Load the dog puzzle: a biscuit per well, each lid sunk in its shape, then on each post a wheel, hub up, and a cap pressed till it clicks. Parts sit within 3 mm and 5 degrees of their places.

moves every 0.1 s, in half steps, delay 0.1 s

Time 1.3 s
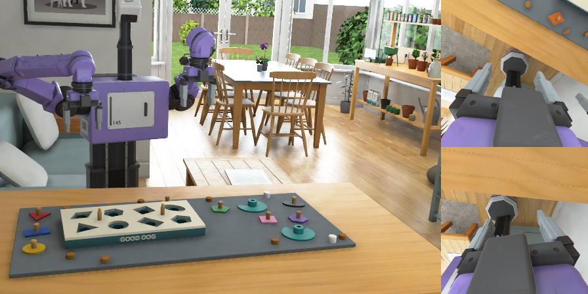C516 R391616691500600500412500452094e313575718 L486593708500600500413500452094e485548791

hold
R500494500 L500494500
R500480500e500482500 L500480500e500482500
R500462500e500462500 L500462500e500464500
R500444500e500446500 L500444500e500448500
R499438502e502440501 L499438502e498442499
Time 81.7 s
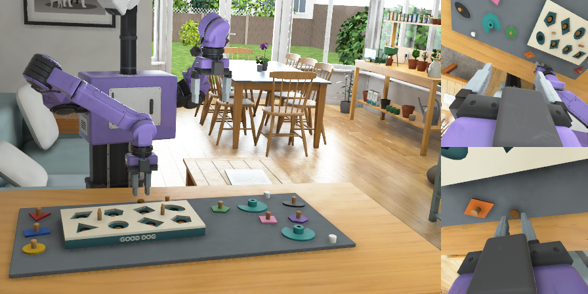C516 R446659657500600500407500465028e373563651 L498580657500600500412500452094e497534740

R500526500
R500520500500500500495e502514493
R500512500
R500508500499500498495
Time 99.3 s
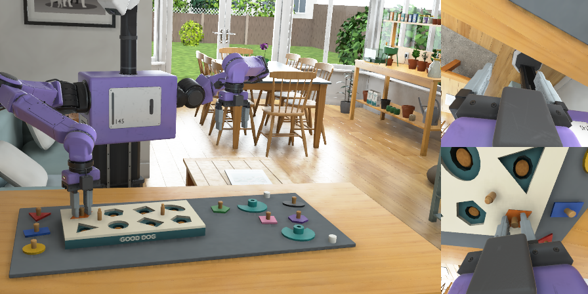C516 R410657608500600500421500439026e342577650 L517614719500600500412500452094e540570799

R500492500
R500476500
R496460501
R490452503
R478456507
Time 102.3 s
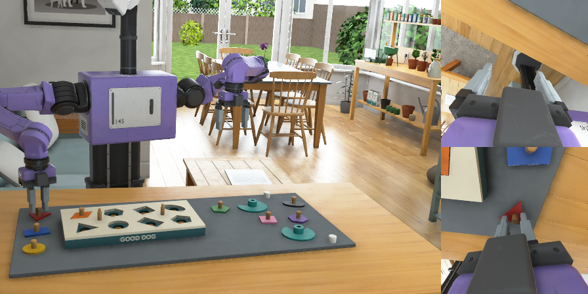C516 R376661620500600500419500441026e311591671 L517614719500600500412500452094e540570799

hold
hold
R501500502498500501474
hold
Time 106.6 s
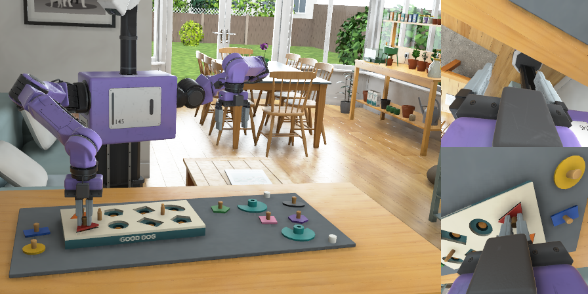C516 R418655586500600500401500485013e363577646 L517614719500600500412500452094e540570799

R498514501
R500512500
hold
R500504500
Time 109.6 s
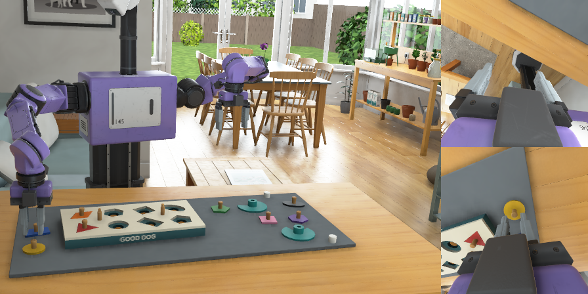C516 R390654567500600500402500482026e362585644 L517614719500600500412500452094e540570799

hold
hold
R500516503e493514498
R500532503e494518499
R500544503
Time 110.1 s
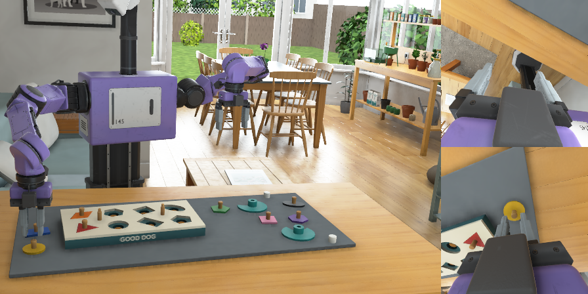C516 R390655567500600500402500482026e361587644 L517614719500600500412500452094e540570799

R500544500
R500536500
R500526500
R500516500
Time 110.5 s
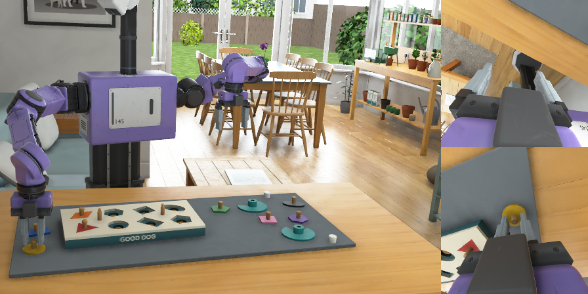C516 R390662567500600500402500482026e362590644 L517614719500600500412500452094e540570799

hold
hold
R500500500500498500474
hold
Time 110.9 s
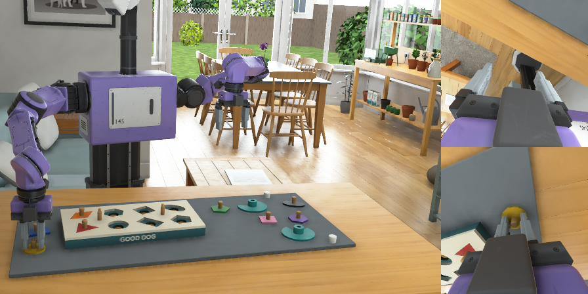C516 R390663567500600500402500482026e362590644 L517614719500600500412500452094e540570799

hold
hold
R501498502
R506484505
R514468509
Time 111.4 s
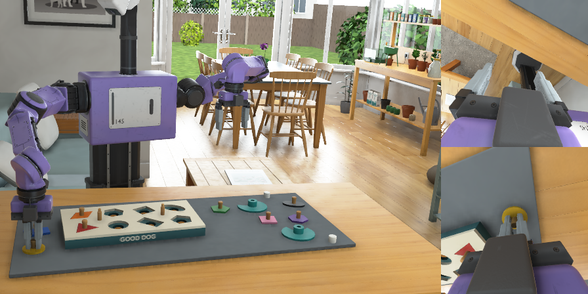C516 R390663567500600500402500481013e362590644 L517614719500600500412500452094e540570799

R529450516500498500500
R544438525500496500500
R561432534500492500500
R578430544502490499500
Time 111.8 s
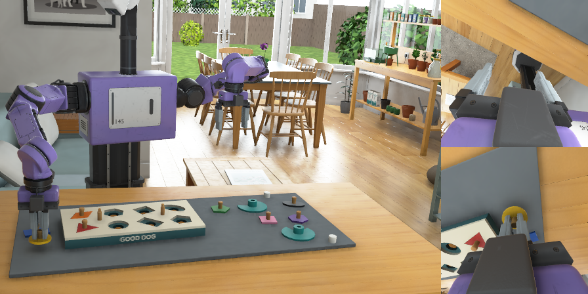C516 R395656569500600499402500480013e361586644 L517614719500600500412500452094e540570799

R597436555502488499500e509458508
R611446564502486499500e519464506
R624460572500486500500e531470504
R628474574500486500500e544472505
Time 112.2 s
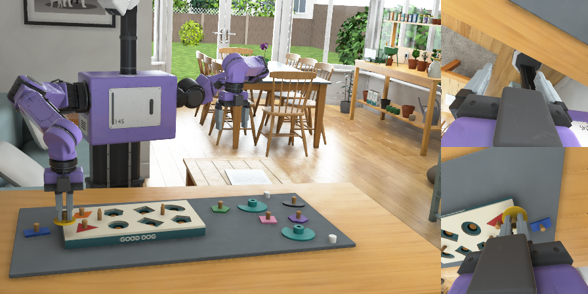C516 R413645579500600500404500472013e363577646 L517614719500600500412500452094e540570799

R619490568500486500500e548482504
R605500559500486500500e547492502
R584510549502486499500
R567518539502486499500
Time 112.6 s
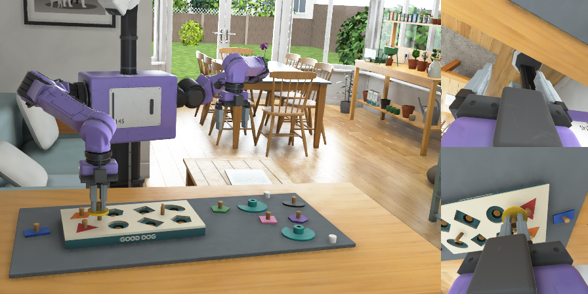C516 R429644588500600499406499466013e369575646 L517614719500600500412500452094e540570799

R553524530502488499500
R540526523500488500500
R529526516
R517526510500494500500
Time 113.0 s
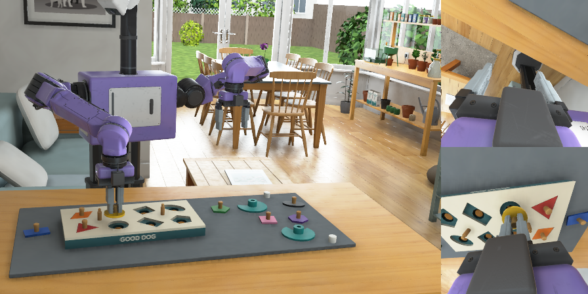C516 R438648593500600500409500460013e374576646 L517614719500600500412500452094e540570799

R509522506
R502520503
R500514500
hold
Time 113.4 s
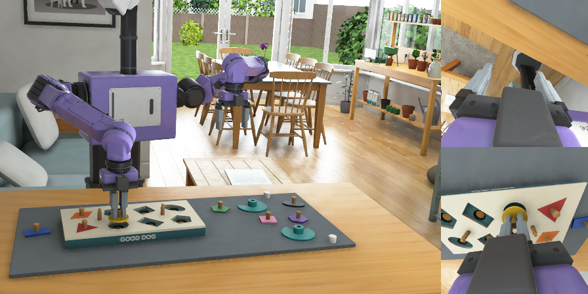C516 R439651594500600500409500458013e376577646 L517614719500600500412500452094e540570799

R500504500
hold
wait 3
R499506498
R500512500
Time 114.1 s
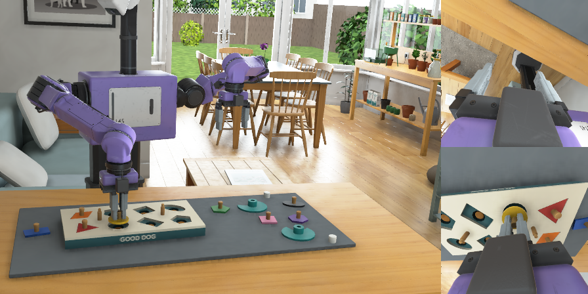C516 R439652594500600500409500458013e376578646 L517614719500600500412500452094e540570799

R500518500
R500518500
R500516500
R500514500
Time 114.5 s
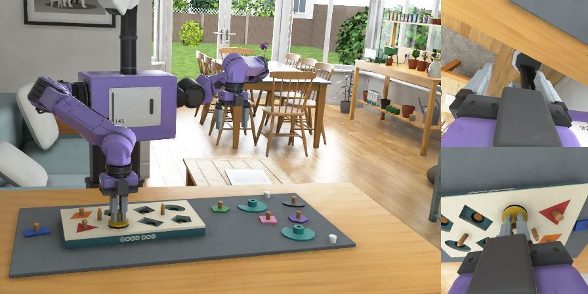C516 R439654594500600500409500458013e377578646 L517614719500600500412500452094e540570799

R500514500
R500512500
hold
R500504500
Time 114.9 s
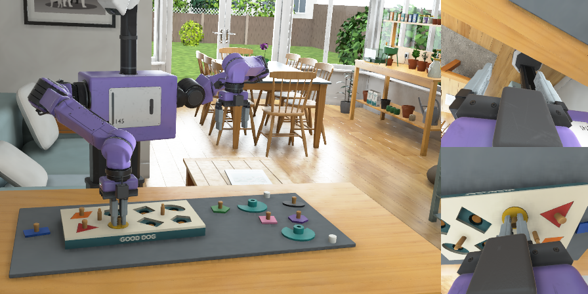C516 R439657594500600500409500458013e377580646 L517614719500600500412500452094e540570799

hold
hold
R500504500500500500513
hold
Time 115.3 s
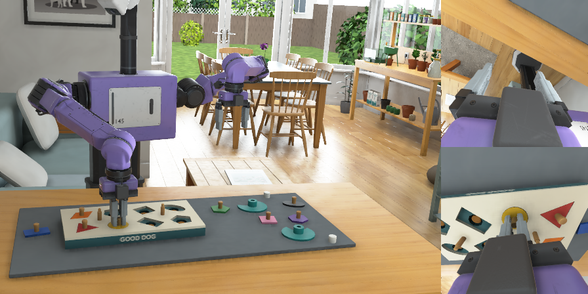C516 R439657594500600500409500458013e377580646 L517614719500600500412500452094e540570799

hold
hold
R500494500
R500480500
R500464500
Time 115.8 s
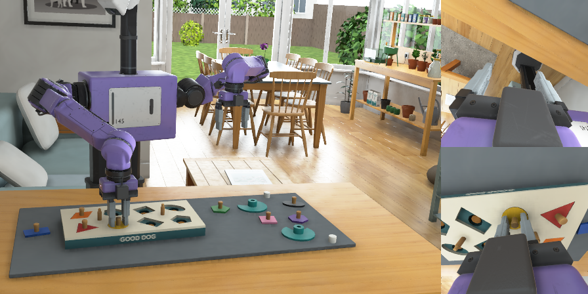C516 R439656594500600500409500458026e377579646 L517614719500600500412500452094e540570799

R498454501e491484502
R498454501
R498456501
R500468500
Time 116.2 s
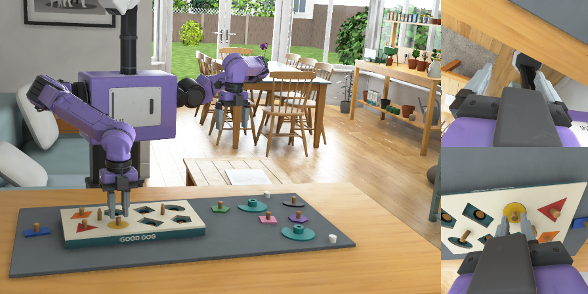C516 R439649594500600500409500458026e376576646 L517614719500600500412500452094e540570799

R500480500
hold
hold
hold
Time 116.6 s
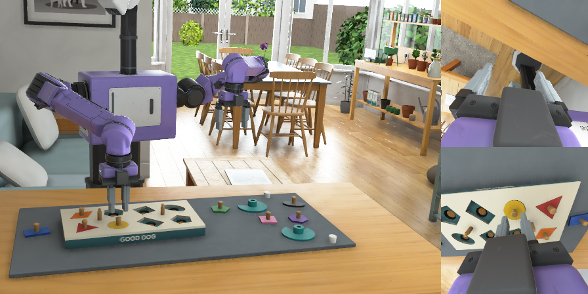C516 R439647594500600500409500458026e375575646 L517614719500600500412500452094e540570799

hold
B500500502
B500500507
B500500516
B500500525
R504498502 B500500534
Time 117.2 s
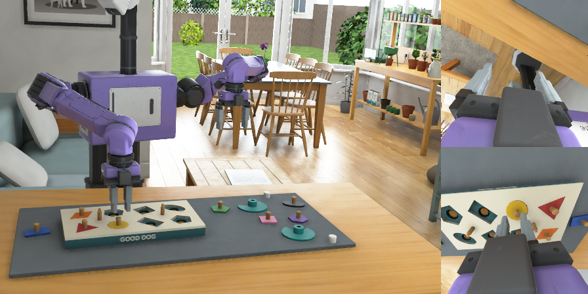C516 R443647595500600500410500456026e380575645 L518614721500600500414500449094e539569803

L502500503 B500500542
B500500550
R503500501 B500500556
B500500563
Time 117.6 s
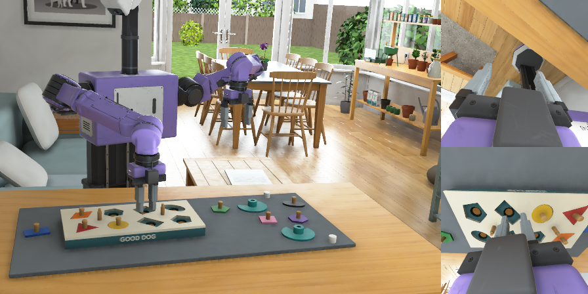C516 R464647600500600500417500445026e396575642 L522614735500600500421500439094e532570820

B500500569
L499500503 B500500575
B500500579
R501498502 B500500583
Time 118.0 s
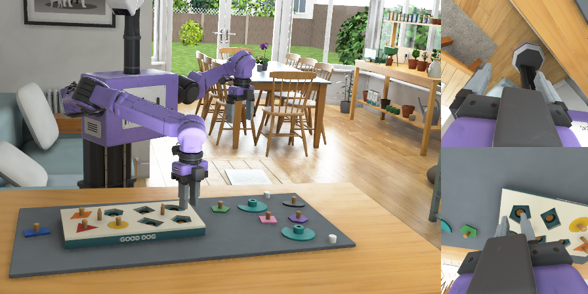C516 R490647611500600500427500432026e414575641 L525614753500600500432500427094e522570837

B500500586
B500500588
R500500502 B500500590
B500500590
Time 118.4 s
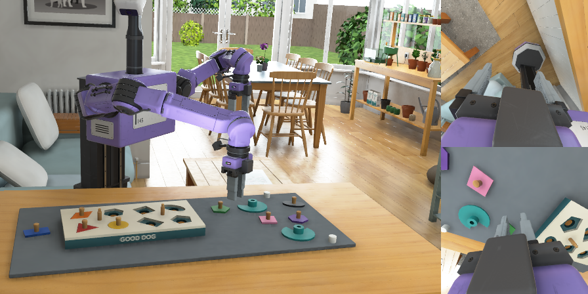C516 R524647633500600500445500416026e442575644 L524614780500600500451500413094e501570860

B500500590
B500500588
B500500587
B500500583
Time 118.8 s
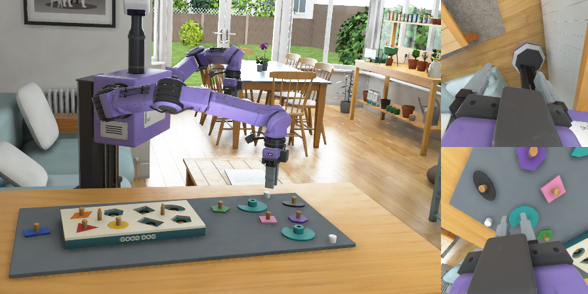C516 R555647670500600500470500404026e477575659 L514614810500600500477500403094e467570883

B500500580
B500500574
B500500569
R499500497 B500500563
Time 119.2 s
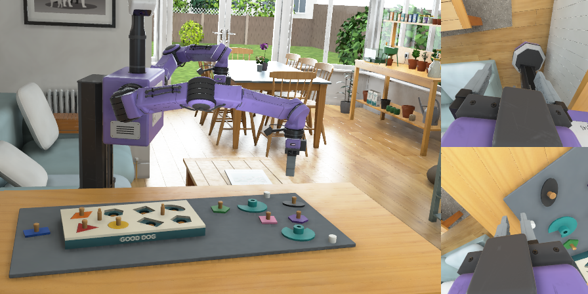C516 R572647703500600500492500400026e497575675 L501614831500600500499500400094e440570891

B500500557
B500500549
R499498497 L501500498 B500500541
B500500533
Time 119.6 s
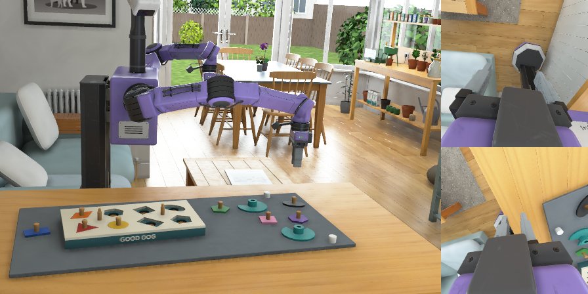C516 R579647728500600500507500400026e509575688 L489614844500600500514500401094e421570894

R501500496 B500500525
B500500516
R501500496 L502498497
B505500501
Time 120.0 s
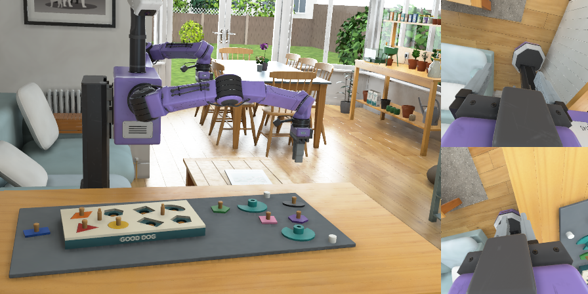C516 R581647738500600500513500401026e512575692 L484614848500600500520500402094e415570894

R500500497 B515500499
B529500500
L508504503 B541500500
B551500499
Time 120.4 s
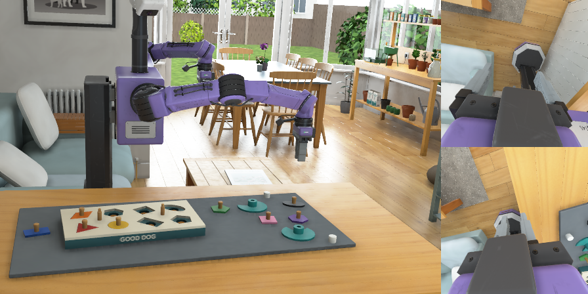C516 R587646739501600500514500401026e522575694 L490613849501600500521500402094e424569896

B559500499
B566500499
B570500499
B571500499
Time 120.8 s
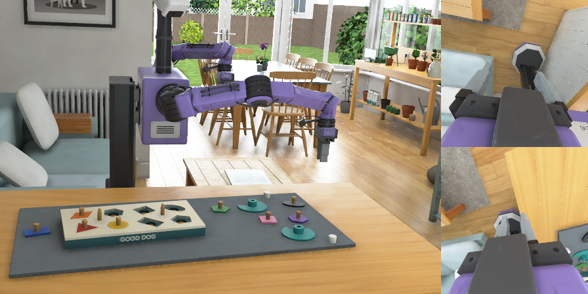C516 R611646744500600500514500401026e547575699 L515614854500600500520500402094e449570901

B569500500
B566500500
B560500500
B551500499
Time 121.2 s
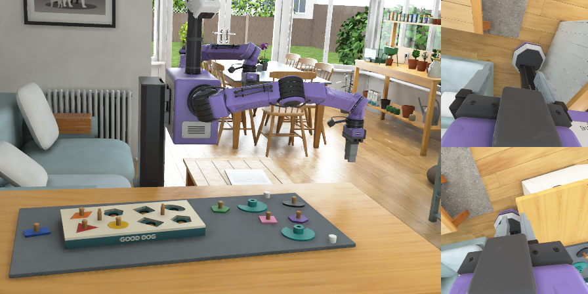C516 R639647749500600500513500401026e573575705 L543614860500600500520500402094e476570907

B540500500
B529500500
B517500500
B506500497
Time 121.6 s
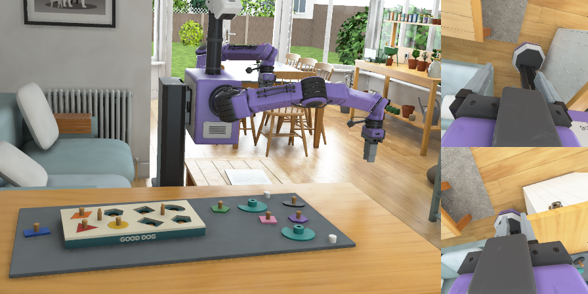C516 R654647752500600500513500401026e585575707 L558614863500600500520500402094e488569909

B500500491
B499500480
R498498496 L500498497 B499500468
R503502495500502500500 B500500457
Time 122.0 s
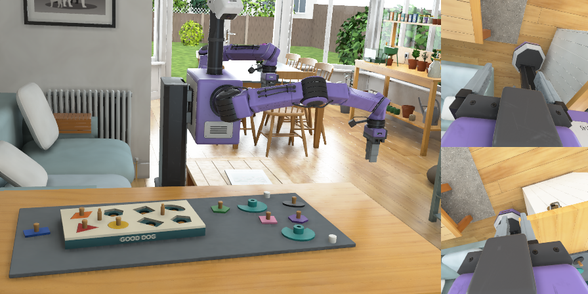C516 R652646747500600500510500400026e582575702 L560614861500600500517500401094e495570909

B500500448
L502500497 B500500439
R497500496 B500500431
B500500424
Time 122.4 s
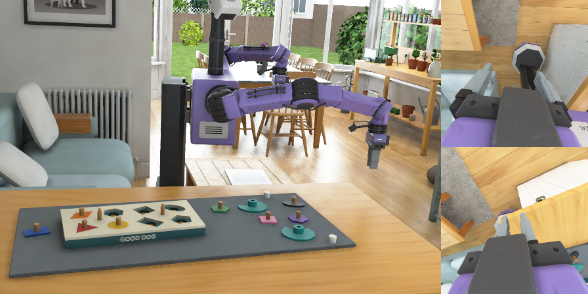C516 R648647725500600500496500400026e572575692 L571614850500600500504500400094e510569907

B500500420
B500500416
L501500498 B500500414
R498498500 B500500413
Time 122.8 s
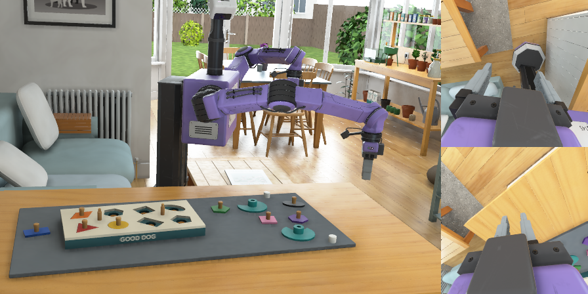C516 R630647687500600500472500404026e545575671 L587614827500600500479500402094e545569895

B500500414
R498498500 B500500416
B500500420
B500500425
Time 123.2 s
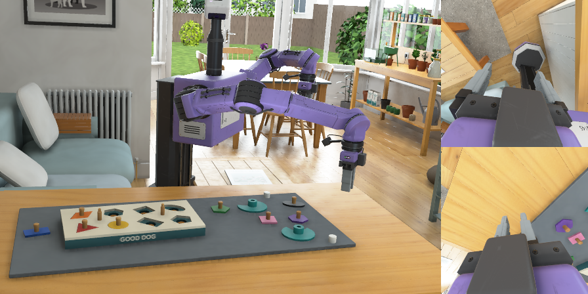C516 R604647655500600500450500414026e519575660 L596614801500600500457500410094e571569878

B500500432
B500500439
B502500445
R502500502 L500500502 B502500455
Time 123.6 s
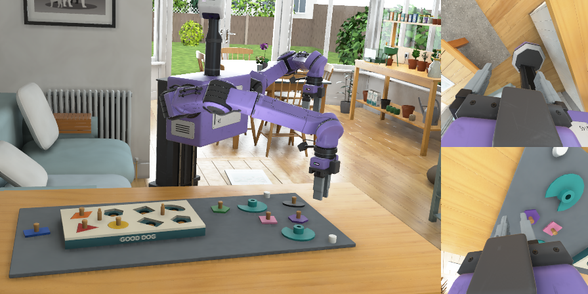C516 R580647636500600500435500424026e498575656 L598614782500600500441500419094e587569862

B501500467
R504502501 B500500480
R502498506 L500500506
R502496508
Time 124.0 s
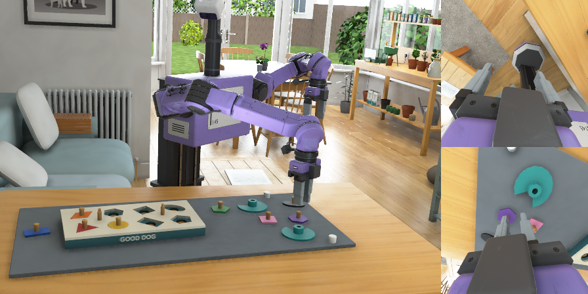C516 R569647628500600500429500430026e491575656 L598614771500600500435500424094e593569855

hold
hold
L501500498
hold
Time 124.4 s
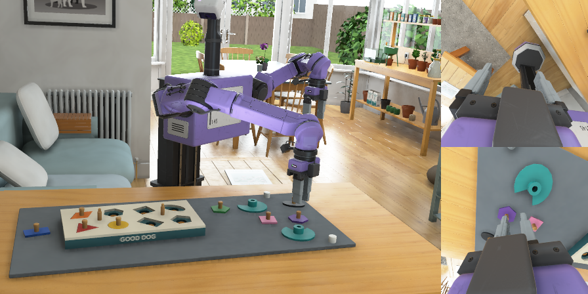C516 R569646629500600500429500430026e491575656 L598614773500600500435500424094e592570856

hold
hold
R500504508
R500508515
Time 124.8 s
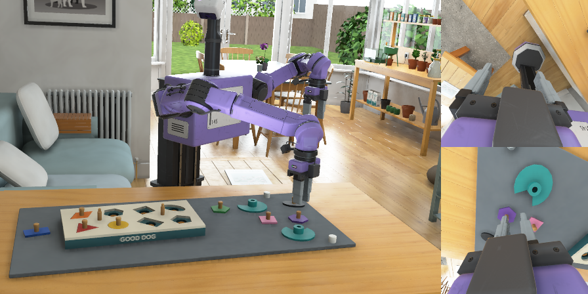C516 R569647629500600500429500430026e491575656 L598614773500600500435500424094e592569856

R502514529
R503518539
R503520545
R502522543
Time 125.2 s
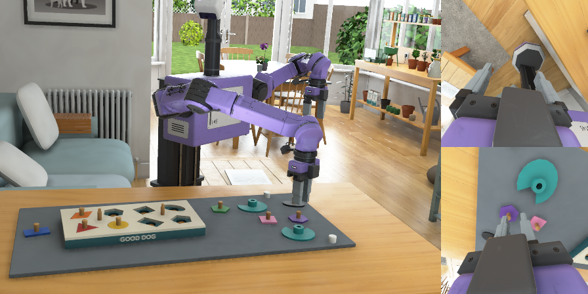C516 R569649633500600500429500430026e491575656 L598614773500600500435500424094e592569856

R501522533500502500500
R502522522
R502518512
R500514506
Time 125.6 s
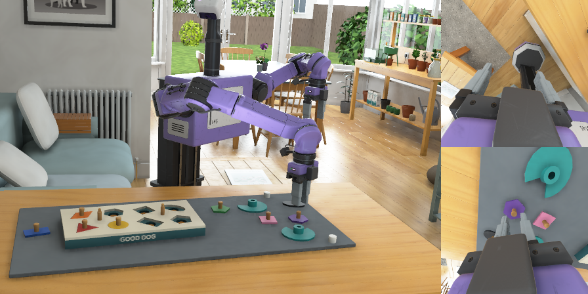C516 R570653639500600500428500430026e491574656 L598614773500600500435500424094e592569856

R501510502
hold
R500502500
hold
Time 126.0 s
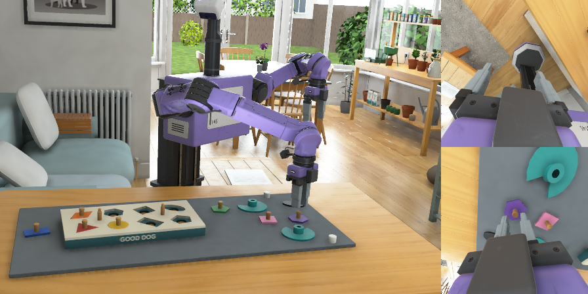C516 R570654639500600500428500430026e492575656 L598614773500600500435500424094e592569856

hold
R498514499
R498530499
R498544499
R500546500e507526496
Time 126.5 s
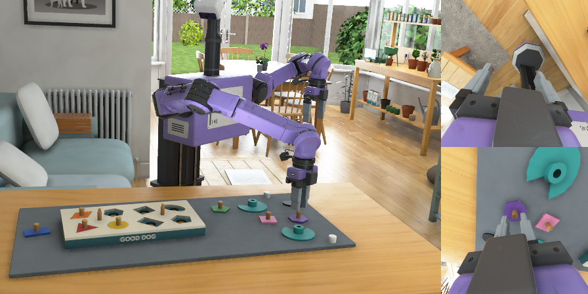C516 R570657639500600500428500430026e492575656 L598614773500600500435500424094e592569856

R500536500e503524495
R500526500e501518496
R499514498
hold
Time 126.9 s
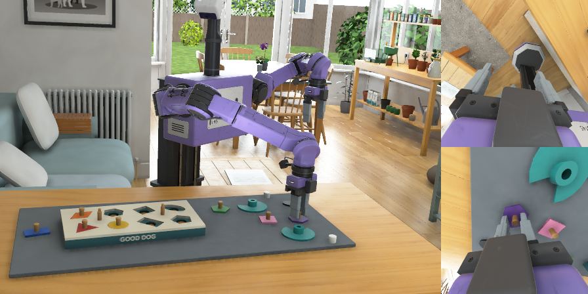C516 R570662639500600500428500430026e493579656 L598614773500600500435500424094e592569856

hold
R500500500500500500474
hold
hold
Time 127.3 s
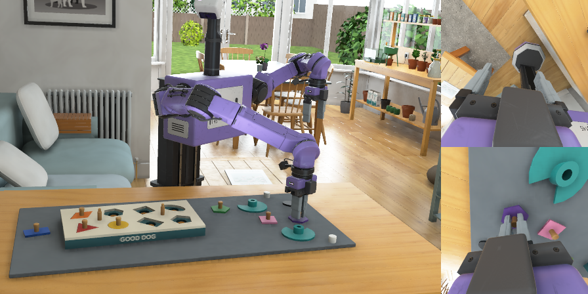C516 R570663639500600500428500430013e493579655 L598614773500600500435500424094e592569856

hold
R498498501
R494486500
R485470498
R469454495
R453444491500502500500
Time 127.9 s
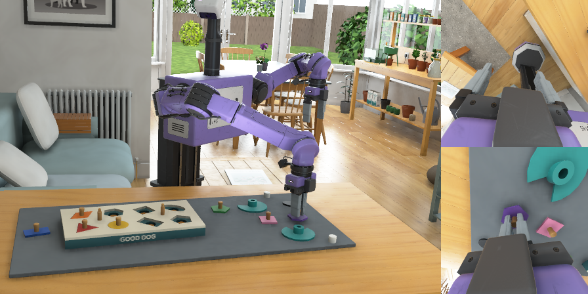C516 R569661639500600500428500430013e492578655 L598614773500600500435500424094e592569856

R434440488500504500500
R416442485
R392448482501506502500e387470479
R372456478501506502500
